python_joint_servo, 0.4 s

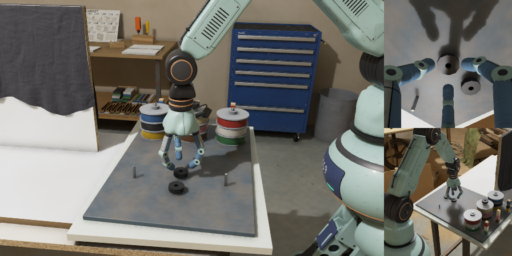R joints -7 36 102 -1 36 -98, 490 64 113, 0 0 -100, -27 96 0, 45, tips 0 -30 146, 27 15 146, -26 16 146. Torso joints 301. Base. Camera 411 840 554, 6 -91 -41, -100 -7 2
arm.servo_j([-0.126, 0.628, 1.784, -0.022, 0.629, -1.705])
arm.gripper.move(0.045)
arm.move_thumb(0.000, -0.030, 0.146)
arm.move_index(0.027, 0.015, 0.146)
arm.move_middle(-0.026, 0.016, 0.146)
torso.move(0.301)
base.move(0.000, 0.000, 0.000)

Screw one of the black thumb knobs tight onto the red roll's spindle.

arm.servo_j([-0.124, 0.686, 1.780, -0.023, 0.575, -1.704])
arm.gripper.move(0.034)
arm.move_thumb(0.000, -0.024, 0.146)
arm.move_index(0.021, 0.012, 0.146)
arm.move_middle(-0.021, 0.012, 0.146)
